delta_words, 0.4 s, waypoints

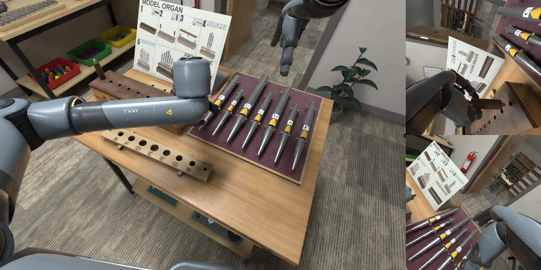R 176 236 414, 0 100 0, 14 0 99, 96, tips 17 -13 122, 29 106 124, 6 107 125, -18 107 121. L -83 385 491, -56 77 31, -34 13 -93, 7, tips 18 -31 123, 25 -64 125, 6 -45 65, -13 -42 58. Base. Head 8 52. Camera 559, 0 79 62, 100 0 0

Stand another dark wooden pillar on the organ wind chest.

R right 0 L down 8 near 1 tipaway 1 tipright 1 close 7t500493498i499507498m500500500r500500500 B500500500
